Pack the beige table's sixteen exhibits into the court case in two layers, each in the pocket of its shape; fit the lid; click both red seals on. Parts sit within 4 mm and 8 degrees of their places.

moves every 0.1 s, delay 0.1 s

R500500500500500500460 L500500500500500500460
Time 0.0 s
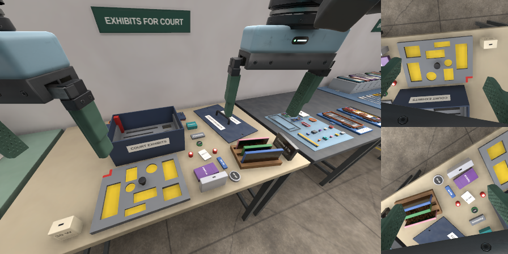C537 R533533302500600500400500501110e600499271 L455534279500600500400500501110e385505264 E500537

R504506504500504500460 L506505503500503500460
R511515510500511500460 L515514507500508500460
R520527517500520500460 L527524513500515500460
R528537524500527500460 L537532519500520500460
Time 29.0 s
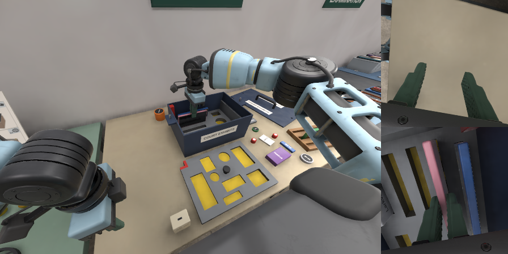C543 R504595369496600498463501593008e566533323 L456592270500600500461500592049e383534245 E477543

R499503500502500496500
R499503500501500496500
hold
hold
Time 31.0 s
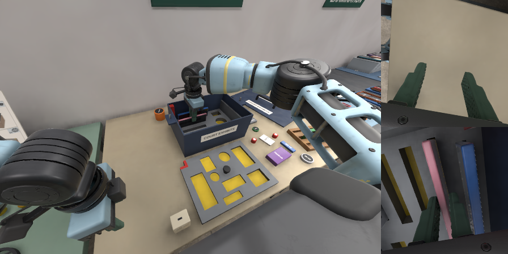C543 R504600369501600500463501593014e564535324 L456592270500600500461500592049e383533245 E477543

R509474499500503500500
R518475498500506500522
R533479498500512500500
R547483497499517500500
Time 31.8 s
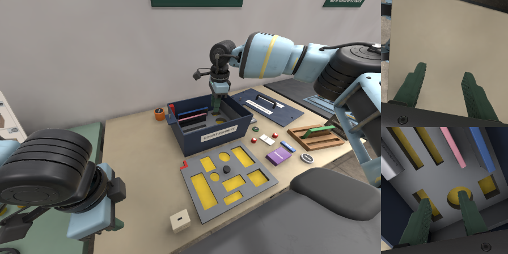C543 R531582367500600500496500600036e589526317 L456592270500600500461500592049e383533245 E477543

R562489497499523500500
R564493498500523500500
R565498497500523499500
R564501497499523499500
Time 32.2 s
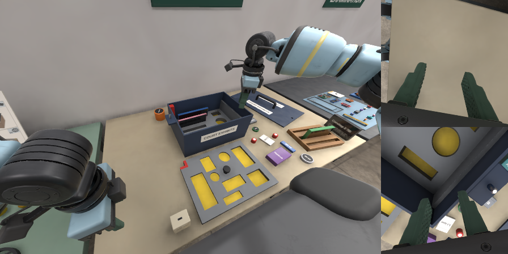C543 R559577365500600500531501595036e609528308 L456592270500600500461500592049e383533245 E477543

R563504498500522500500e530511476
R564507498500523500500e527510476
R564509497500523499500
R564509498500523499500
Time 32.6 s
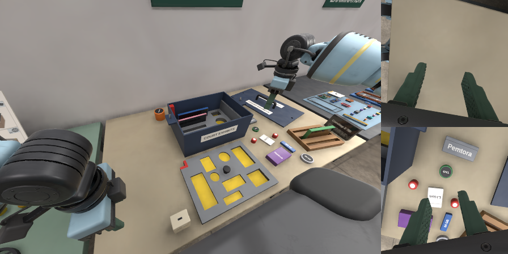C543 R587579364500600499562501578036e623532297 L456592270500600500461500592049e383533245 E477543

R563509498500523499500
R564509498500523499500
R564508497500522500500
R563508497500522500500
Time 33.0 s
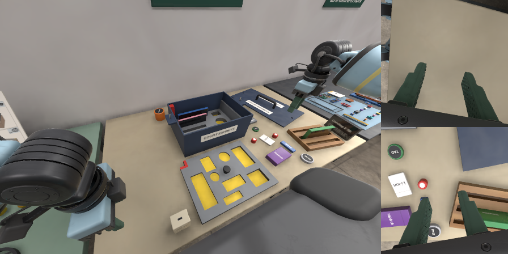C543 R616583362500600499586500551036e631539288 L456592270500600500461500592049e383533245 E477543

R558508498500521499500
R549507499500517499500
R534504500500512499500
R520502500501507499500
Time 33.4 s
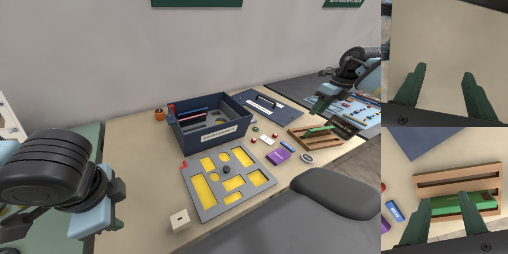C543 R641586360500600499597501523036e633541286 L456592270500600500461500592049e383533245 E477543

R509501500501503499500
hold
hold
hold
hold
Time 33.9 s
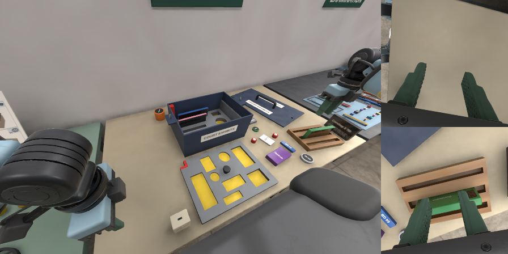C543 R647587360501600499599500516036e633541286 L456592270500600500461500592049e383533245 E477543

hold
B498496500
B495490501
B493483501
B490477501
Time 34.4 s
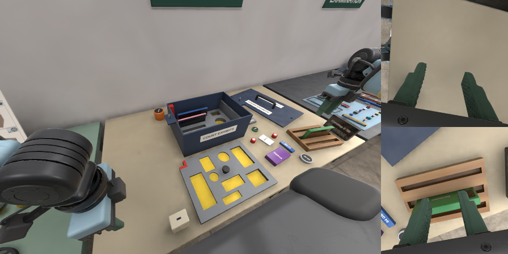C543 R647587360501600499599499516036e634541285 L456592270500600500461500592049e384533245 E477543

B488473501
B486470502
B485467502
B485467502
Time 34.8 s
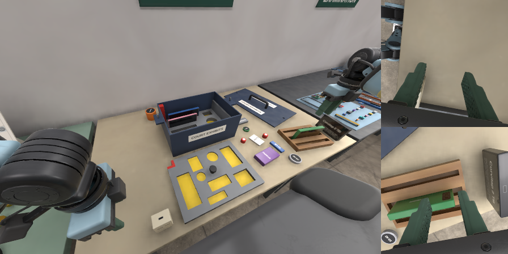C543 R647587360501600499599499516036e633541286 L456592270500600500461500592049e383533245 E477543

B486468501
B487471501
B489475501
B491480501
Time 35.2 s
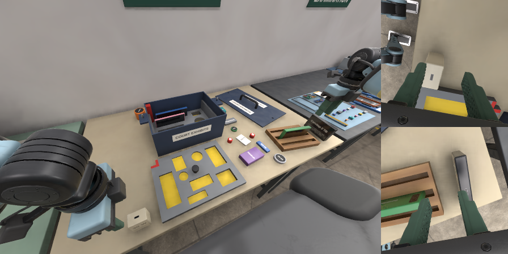C543 R647587360500600499599500516036e632541286 L455592270500600500461500592049e383533245 E477543

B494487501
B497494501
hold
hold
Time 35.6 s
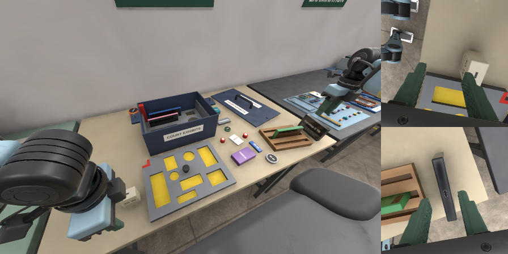C543 R647587360500600499599500516036e632541286 L455592270500600500461500592049e383533245 E477543

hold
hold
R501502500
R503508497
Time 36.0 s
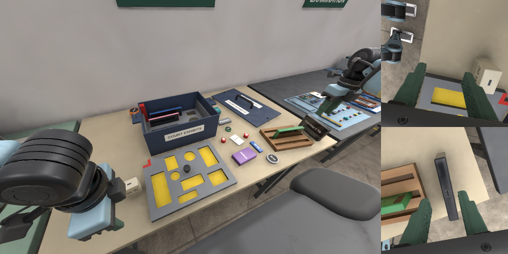C543 R647587360501600499599500516036e633541286 L456592270500600500461500592049e383533245 E477543

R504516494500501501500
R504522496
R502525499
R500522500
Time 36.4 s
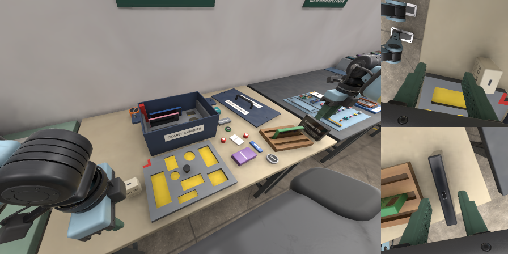C543 R648593359500600499599500515036e634543284 L456592270500600500461500592049e383533245 E477543

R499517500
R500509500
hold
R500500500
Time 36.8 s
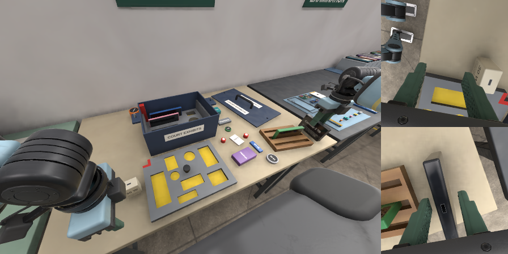C543 R648600359500600499599500515036e634544284 L456592270500600500461500592049e383533245 E477543

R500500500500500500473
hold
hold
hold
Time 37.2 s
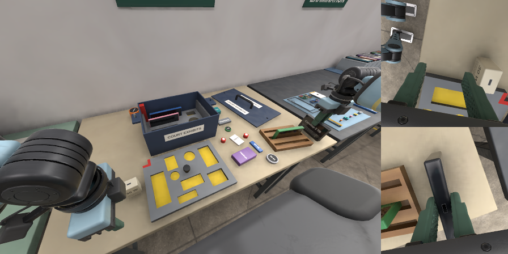C543 R648600359500600499599500515018e634544284 L456592270500600500461500592049e383533245 E477543

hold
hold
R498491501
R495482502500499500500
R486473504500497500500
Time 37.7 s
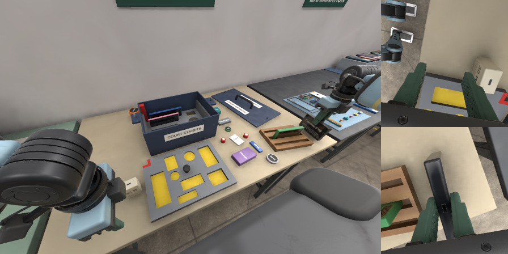C543 R648598359500600499599500516018e634544284 L455592270500600500461500592049e383533245 E477543

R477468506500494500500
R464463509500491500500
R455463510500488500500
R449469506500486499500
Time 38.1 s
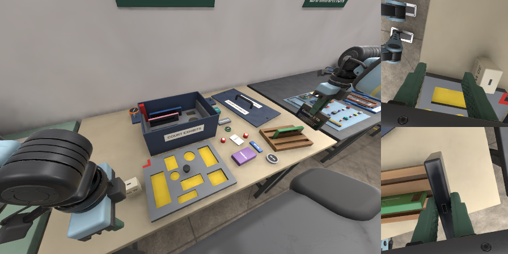C543 R635584362500600500597500526018e633541286 L456592270500600500461500592049e383533245 E477543

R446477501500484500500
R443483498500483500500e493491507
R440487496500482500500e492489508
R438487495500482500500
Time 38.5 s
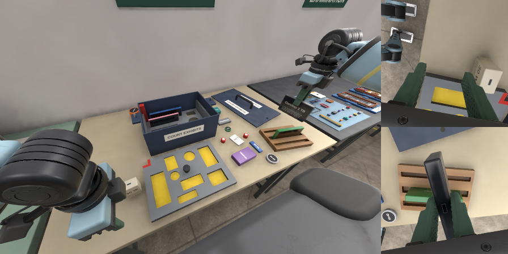C543 R611575363501600500587499549018e629537290 L455592270500600500461500592049e383534245 E477543

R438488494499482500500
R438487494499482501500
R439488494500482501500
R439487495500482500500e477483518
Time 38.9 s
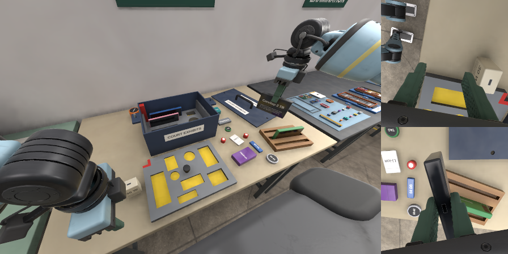C543 R584569361501600500570500571018e623533297 L456592270500600500461500592049e383533245 E477543

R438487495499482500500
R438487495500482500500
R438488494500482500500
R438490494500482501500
